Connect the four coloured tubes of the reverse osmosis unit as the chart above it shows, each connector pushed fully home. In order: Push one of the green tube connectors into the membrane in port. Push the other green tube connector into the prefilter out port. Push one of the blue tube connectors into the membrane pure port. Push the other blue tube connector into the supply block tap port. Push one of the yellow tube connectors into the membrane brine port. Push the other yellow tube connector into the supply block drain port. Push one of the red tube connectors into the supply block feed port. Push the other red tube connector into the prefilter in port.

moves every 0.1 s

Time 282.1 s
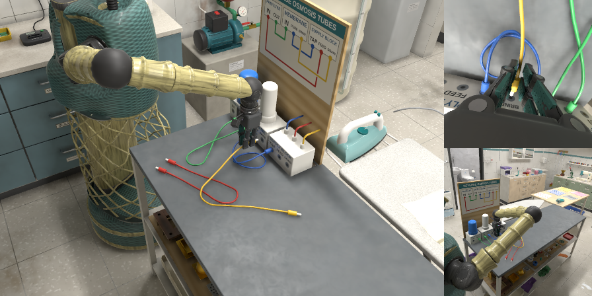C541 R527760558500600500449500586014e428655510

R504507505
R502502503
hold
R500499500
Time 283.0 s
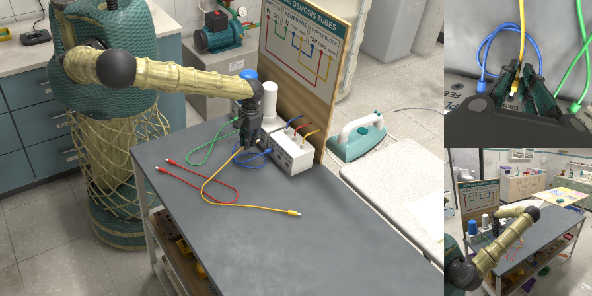C541 R529762560500600500449500586014e430656511

R506502503
R505501503
R504500504
R505500504
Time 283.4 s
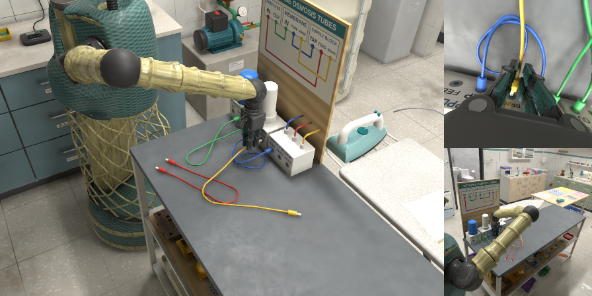C541 R531763561500600500449500586014e433656513

R506500504e505505500
R507500504e505504501
R508500505
R509500506
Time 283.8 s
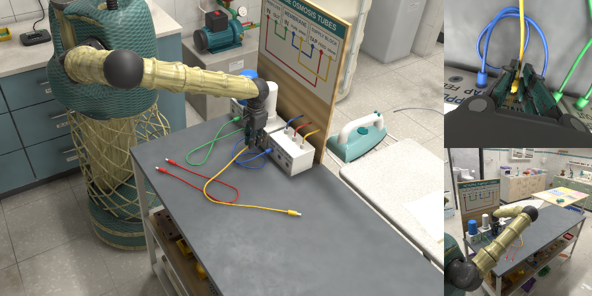C541 R533763562500600500449500586014e435657514

R508500505
R508500505
R506500504
hold
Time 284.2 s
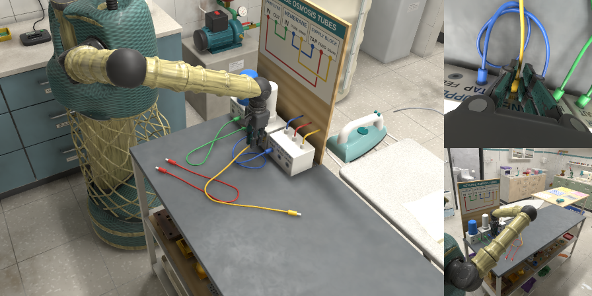C541 R534763563499600500449500586014e437657515

R502500502
R499500500
hold
R499500500
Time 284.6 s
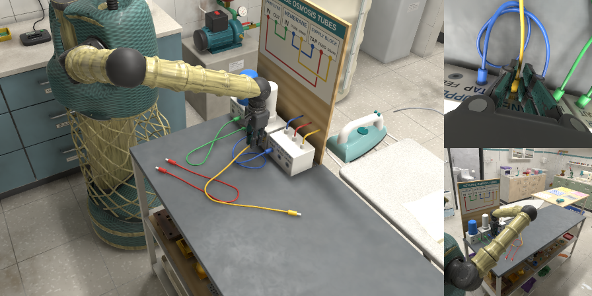C541 R534763563500600500449500586014e436657514

hold
hold
R499500501500500500520
hold
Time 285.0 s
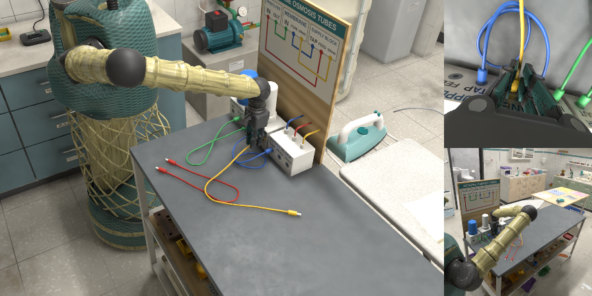C541 R534763563500600500449500586019e436657514

hold
R500499500
hold
hold
R500498500500500500506
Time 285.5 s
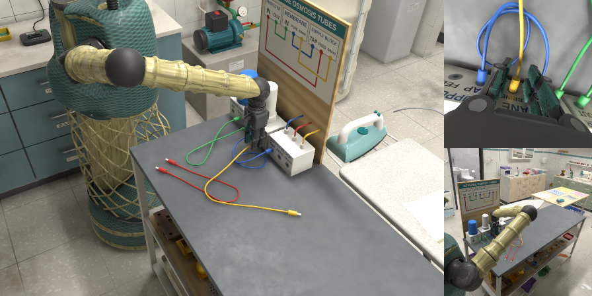C541 R534763563500600500449500586034e436657514

R499493500
R499487497e494497497
R499481494500502500500e492495497
R501479487500505500500e490492498
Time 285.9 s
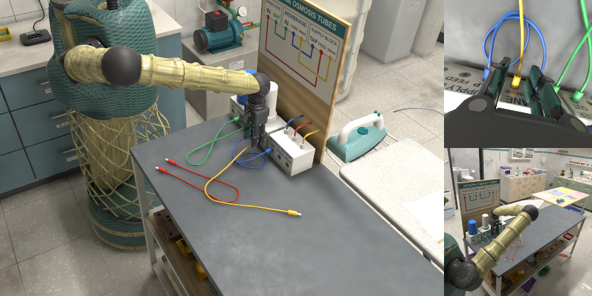C541 R534758561500600500450500587040e433655514

R503477481500507500500e489492498
R506477473500509501500e489494497
R508477465500512500500e490496496
R511480456500514500500e492498496
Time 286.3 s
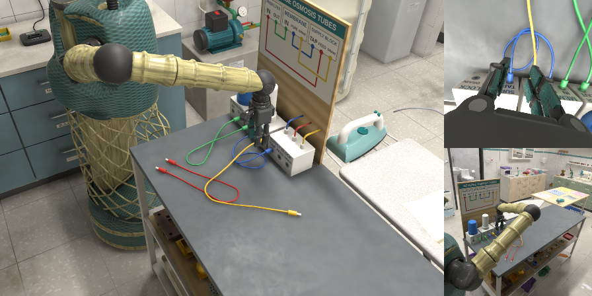C541 R537747548500600500465500594040e429652512

R514484449500516500500e496502496
R517490444500517500500e501506497
R520497440499517500500e506510498
R520503440499517500500e511515498
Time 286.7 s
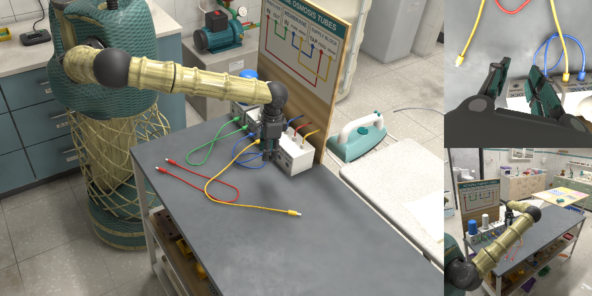C541 R543743526500600501487499599040e428655511

R520508441499517500500e514518499
R519511443499516500500e516520500
R517514449499514500500e517521500
R515515456499512500500e516521501
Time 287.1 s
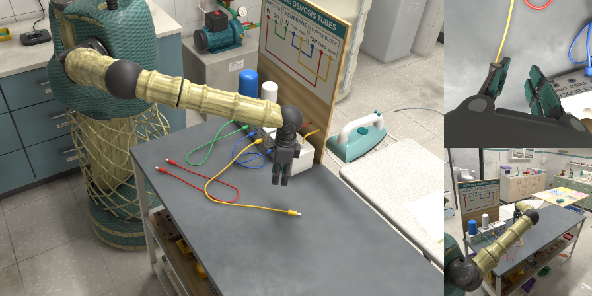C541 R552748499499600501513499599040e435664510

R513516463499510499500
R510516471498508499500
R507515479498506500500
R505512487499504500500
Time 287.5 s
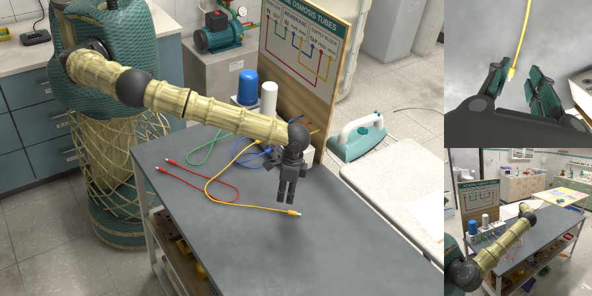C541 R556754488499600500523500597040e441671511

R504509493
R502504496
hold
hold
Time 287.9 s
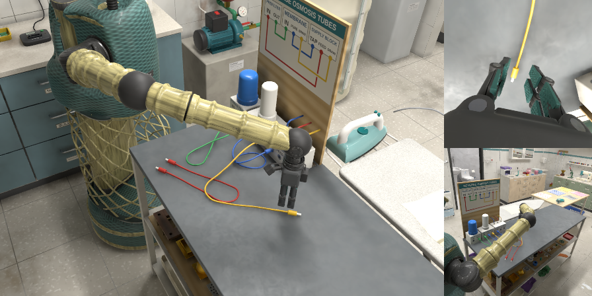C541 R557756486500600500524500597040e443674511

R500500501
hold
hold
R500505500500500500490
R500510500
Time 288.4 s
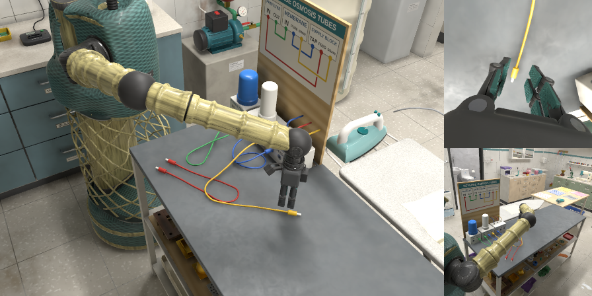C541 R557757486500600500524500597040e443674511

R501516500
R501520500
R500522500e501514496
R500520500
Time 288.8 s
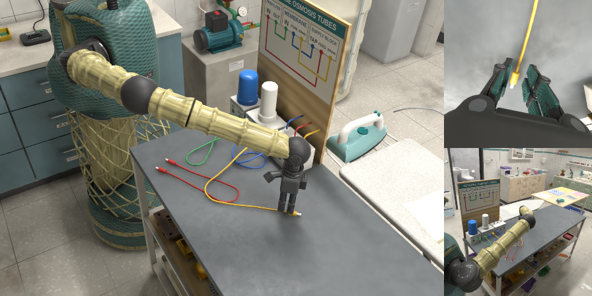C541 R557764485499600500524500597030e444678511

R500517500
R500511500
R500505501
hold
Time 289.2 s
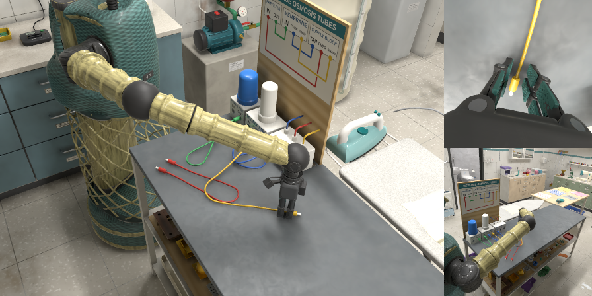C541 R557771485500600500524500597030e445681510

hold
R500500500500500500470
hold
hold
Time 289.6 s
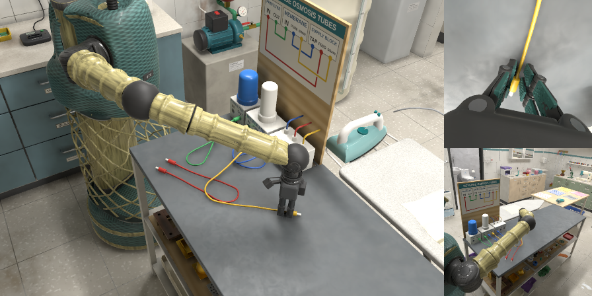C541 R557771485500600500524500597014e445681510

hold
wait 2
R500495501
R500489502500498500500
R499482504500495500500
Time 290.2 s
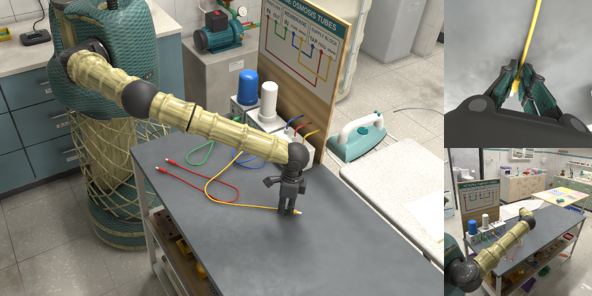C541 R557770485500600500524500597014e444680510

R498477507500493500500
R496473513500489500500
R493471520500486500500e487482497
R491471527500482500500
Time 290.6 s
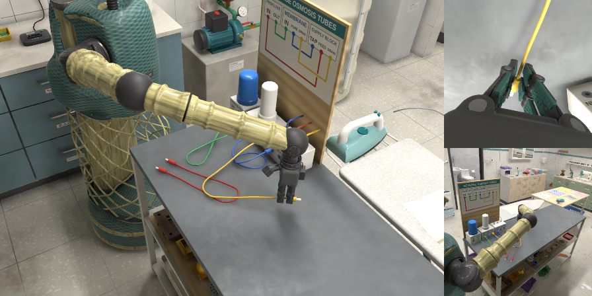C541 R556760490500600500510500599014e440672510

R489474533501479500500
R488482538501477501500
R488492540500477501500e488489497
R490503540500479501500
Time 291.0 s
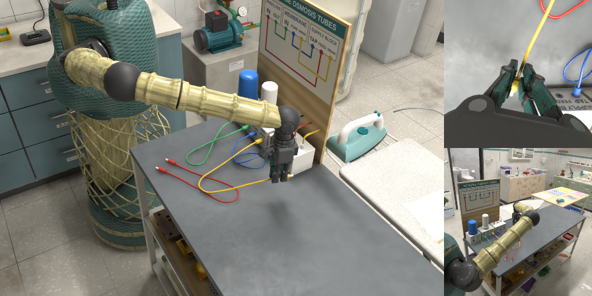C541 R550750506500600499475501597014e434665509

R492511538501481500500
R494517534501485500500
R497519527501489501500
R500519519501492501500
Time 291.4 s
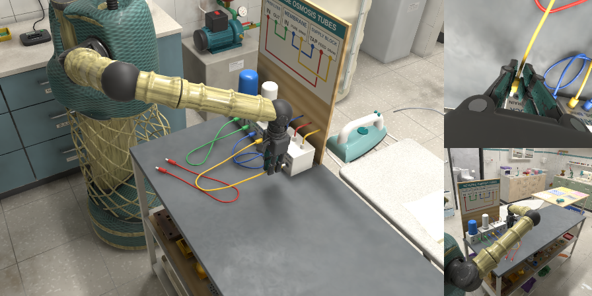C541 R547757521500600499453500588014e433664509

R502517513500495500500e505509499
R503511508
R503506505
R502503503
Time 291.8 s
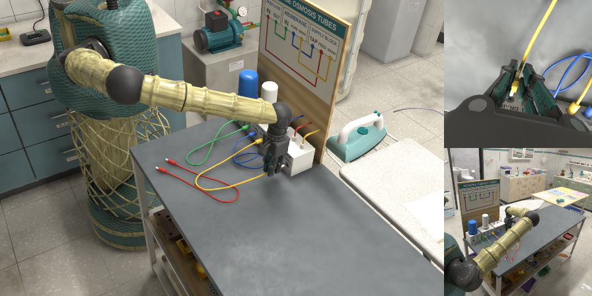C541 R548762525500600500449500586014e436667509

hold
hold
hold
R503500502
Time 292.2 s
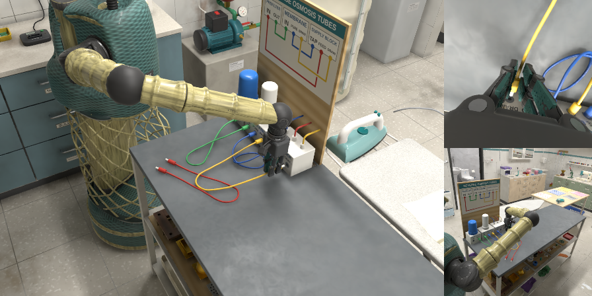C541 R549762525500600500449500586014e436667509

R505501504
R506501504
R505501503
R504500503
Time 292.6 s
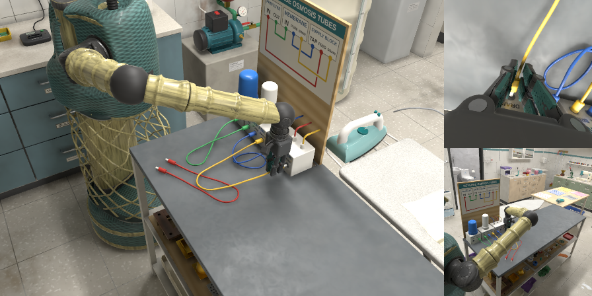C541 R551763526500600499449500586014e438668510

R504499503
R506499503
R507500504
R508500505
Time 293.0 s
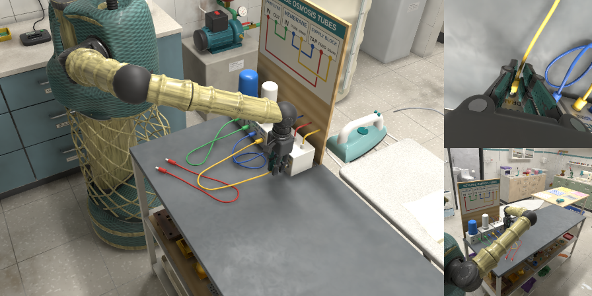C541 R553763527499600500449500586014e440668512

R509500506
R508500506
R508500505
R508500505
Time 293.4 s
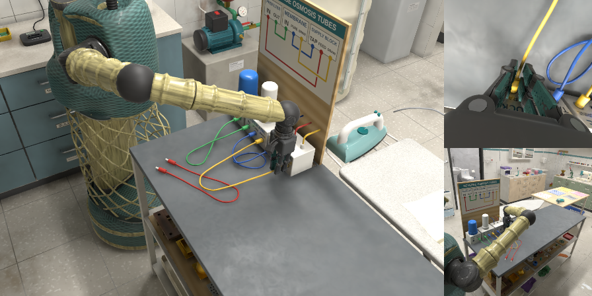C541 R555763528499600499449500586014e442668513

R505500504
R502500502
R499500501
R499500501
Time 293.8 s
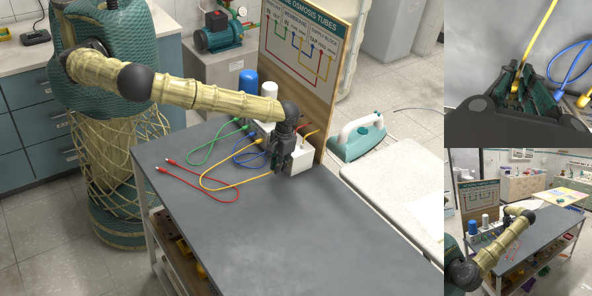C541 R555763528499600499449500586014e442668513

R499499500e497504496
R499499501501499500500e498504497
hold
hold
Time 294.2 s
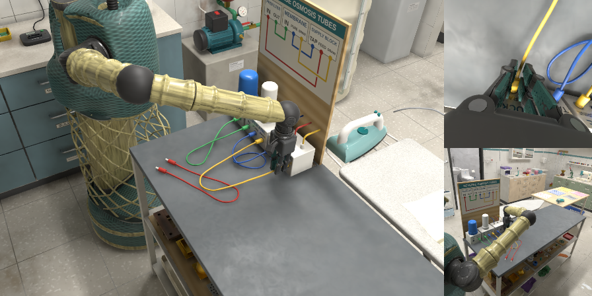C541 R555763528499600500449500586014e442669512

R499499501500500500520
hold
hold
hold
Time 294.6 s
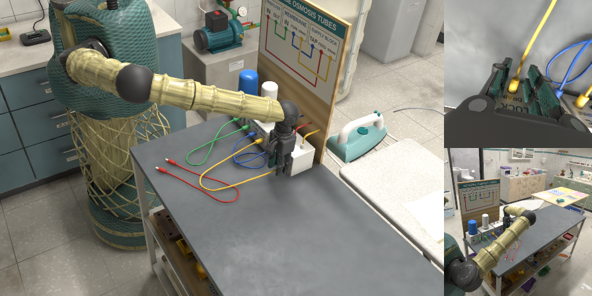C541 R554763528499600500449500586034e441669512

R500500500500499500506
R500496500
R499491500
R496484499500497500500
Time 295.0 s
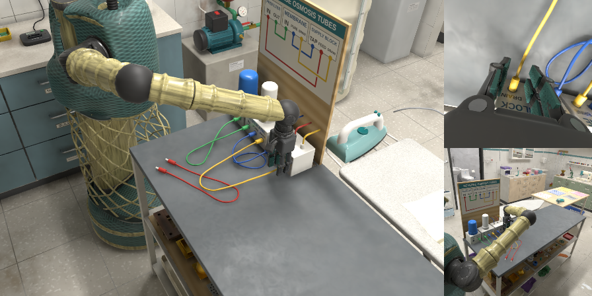C541 R554761528499600500449500586040e441668512

R492479499500493500500
R486477501500489500500e483491492
R480477502500485500500
R472477502500480500500
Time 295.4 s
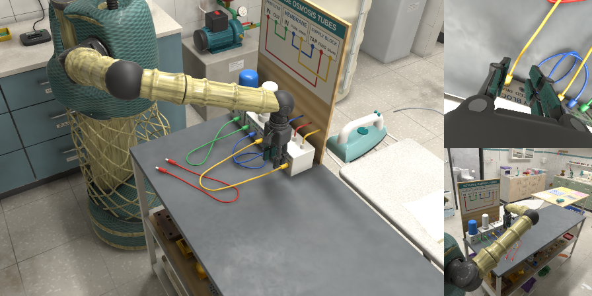C541 R548752528500600499436500577040e434663509

R465478503501475500500
R459481505501471501500e461493483
R454486506500468501500e458497481
R449492508500466501500e454500480
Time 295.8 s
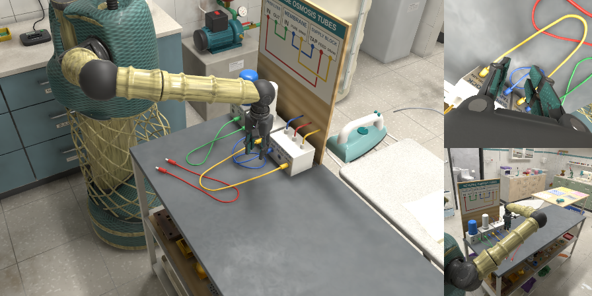C541 R531744530500600499410501543040e417659502

R445496509501466501500e451503480
R444499509501466501500e451507481
R443500509501465501500e451507483
R444502510501466501500e452509485
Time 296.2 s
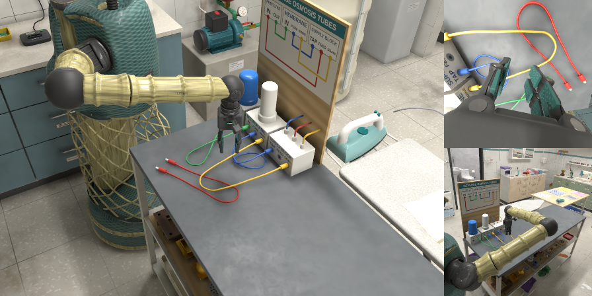C541 R507743534501600500400501493040e396661494

R444503510500466501500e452512487
R446506509500466501500e454514489
R448509509501467501500e456516490
R452512508501470501500e460517492
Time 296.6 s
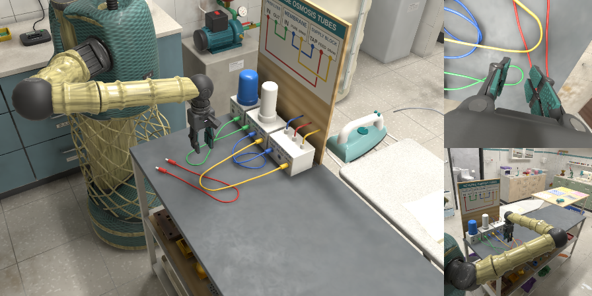C541 R484745537501600500416501446040e375667489

R457514507500474501500e464518493
R464516506500478501500
R470516506501483501500
R477515504501487501500
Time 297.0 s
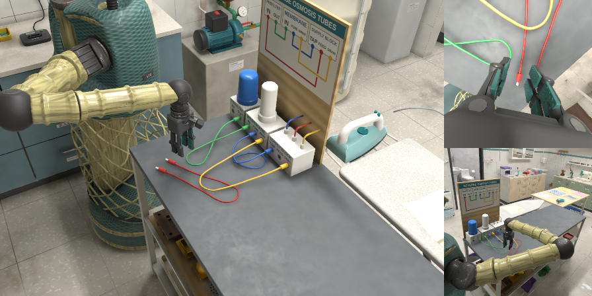C541 R469751540501600500437500422040e361674486

R484512503500491501500
R490509502500495501500
R494506502
hold
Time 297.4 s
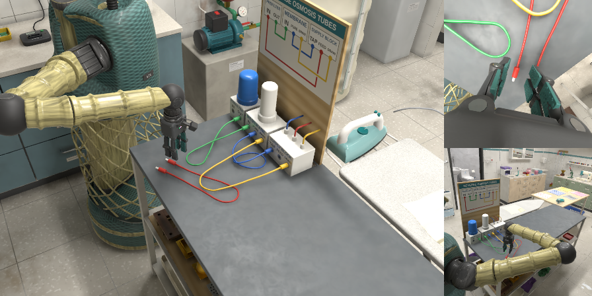C541 R462756541500600500446500416040e357677486

hold
hold
R500505500500500500490
R500511500
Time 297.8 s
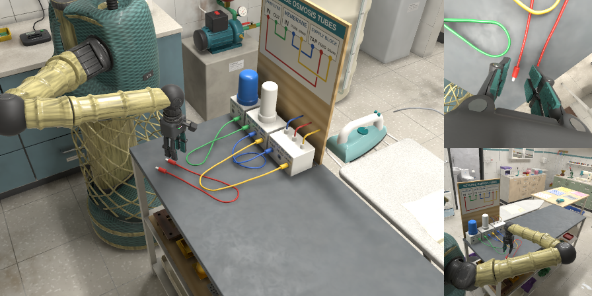C541 R462756541500600500446500416040e357677486

R500517500500499500500e503508498
R500520500e504509498
R499522500e504510498
R499521499e504509498
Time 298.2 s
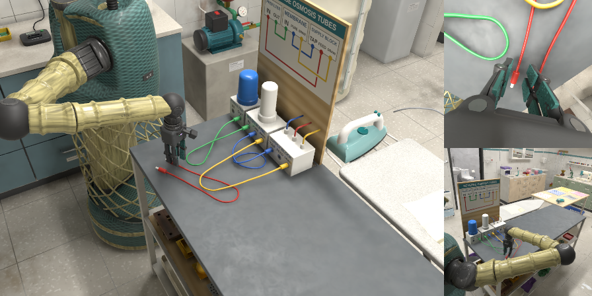C541 R462765540500600500447500415030e359681485

R500517500e503508498
R500512500
R500506501
R500501501499499500500
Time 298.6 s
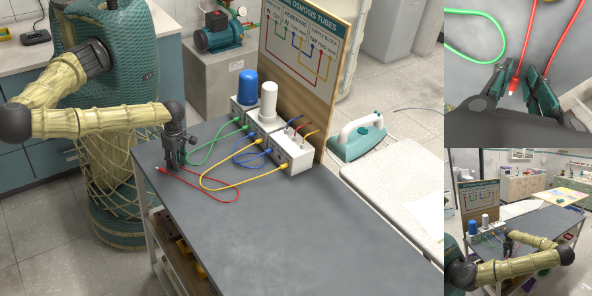C541 R462771540500600500447500415030e360683484

hold
R500500500500500500470
hold
hold
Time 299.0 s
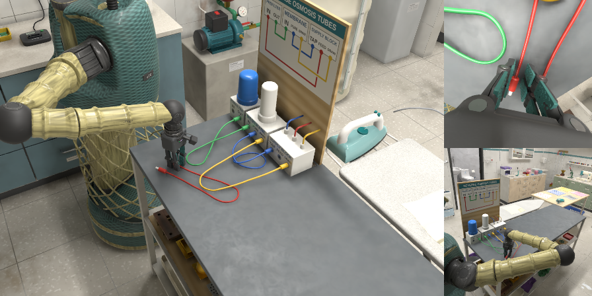C541 R462771540500600500447500415014e360683484

hold
hold
hold
R501495500
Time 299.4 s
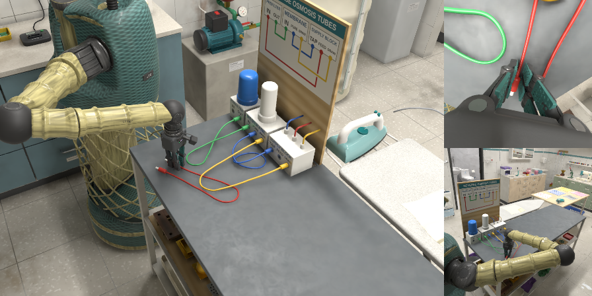C541 R462771540500600500447500415014e360683484

R502490500500502500500
R504484501500506500500
R506478501500510500500
R510471500500515500500
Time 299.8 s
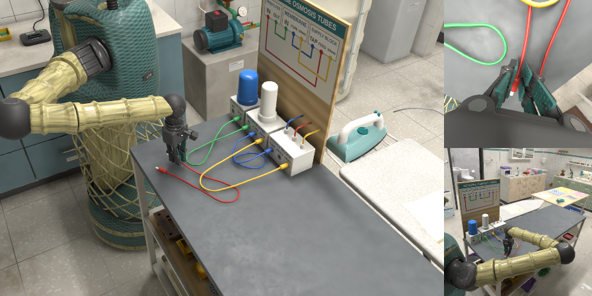C541 R464763540500600500438500422014e360680485

R514467499500519501500e508486503
R521465499500524501500
R527465498500528500500
R533468497499533500500
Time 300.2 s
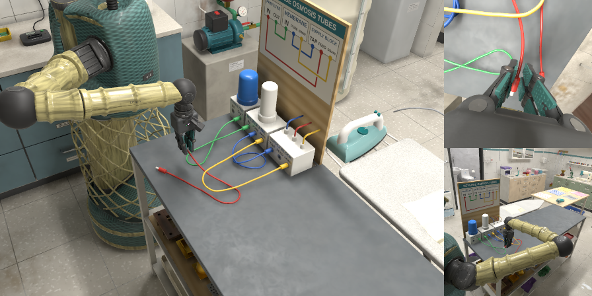C541 R473748539500600500413500451014e365672487

R538473497499536500500e532477508
R544479496499537500500e538480509
R549486495500538500500e542480511
R552492495500538499500e545482513
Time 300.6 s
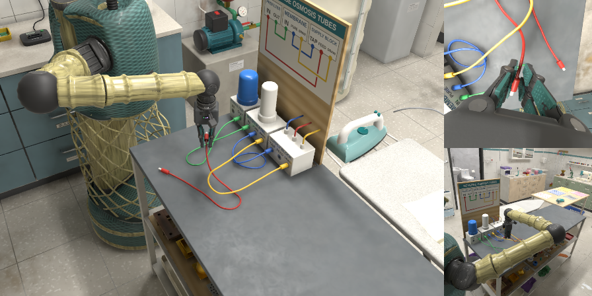C541 R493740537499600501400499505014e382662491

R554497495499538499500e548486514
R554503494499538499500e548490514
R553508495499537499500e548494515
R550514495499534499500e546498515
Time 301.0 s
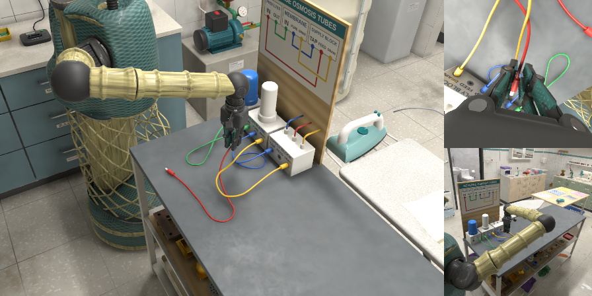C541 R516742535499600500418499558014e403657498

R547520496499530499500e544502515
R542524497499524499500e541507513
R538527499499520499500e538510512
R531527500499515499500e532511510
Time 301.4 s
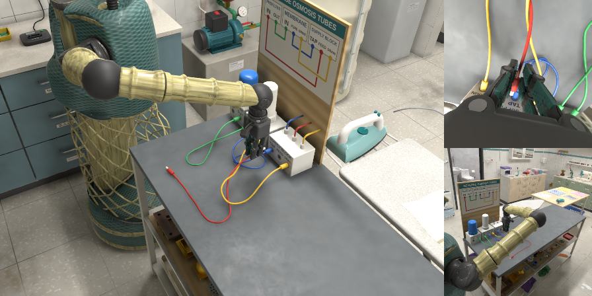C541 R534752534499600500443499582014e421660504

R525526501499510499500e526513508
R519522502500505499500
R513519502
R509513503
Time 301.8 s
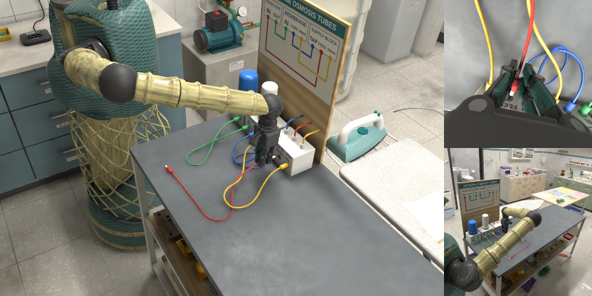C541 R542761535499600500449499586014e431665507

R506507503
R503502502
hold
hold
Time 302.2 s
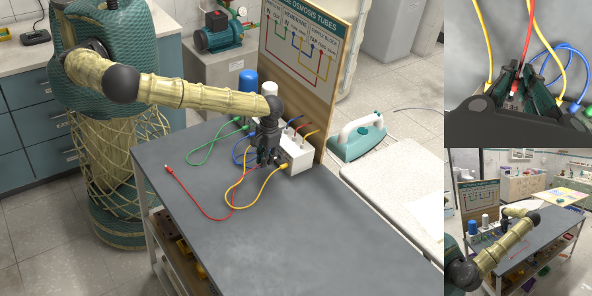C541 R543762536500600500449500586014e433666508

hold
R503500501
R505501502
R506501502
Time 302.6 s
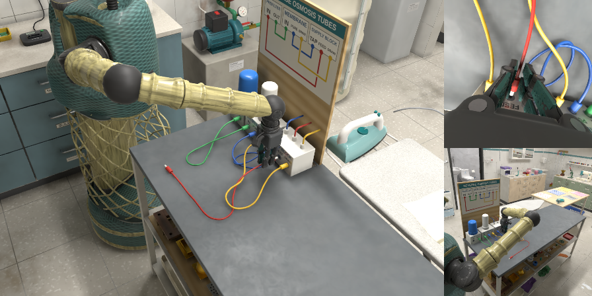C541 R544763536500600500449500586014e434666508

R505500503
R504500503
R505500503
R506500503
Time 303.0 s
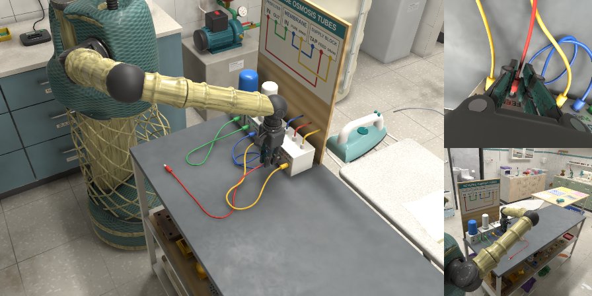C541 R546763537500600500449500586014e436666510

R506500504
R508500505
R510500506
R508500505e506504502
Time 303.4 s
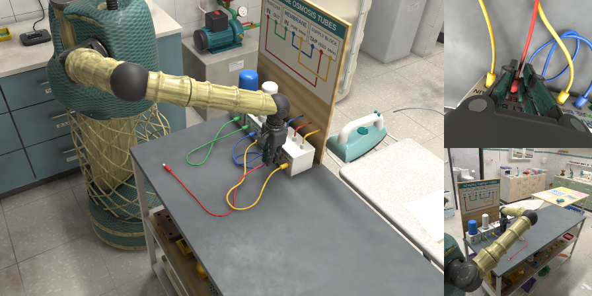C541 R548763538499600500449499586014e438666511

R508500505
R507500504
R505500503
R502500502
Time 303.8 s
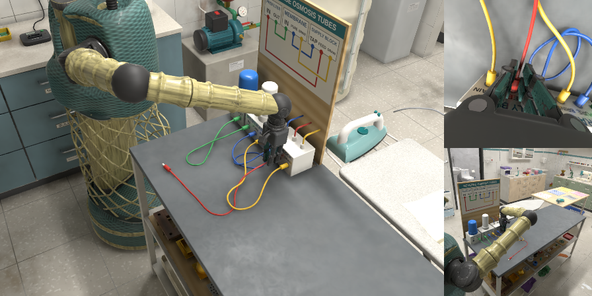C541 R549763539499600500449499586014e439667512

R499500500
R499500500
R499500499
hold
hold
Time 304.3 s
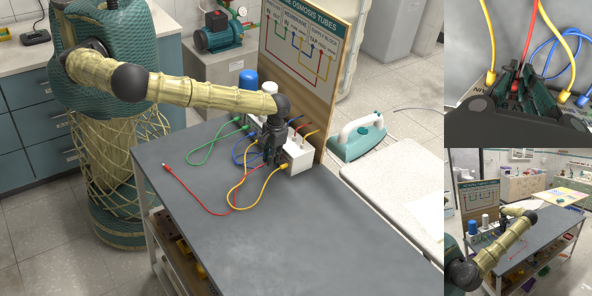C541 R549763539500600500449500586014e438667511

R499500500500500500520
hold
hold
hold
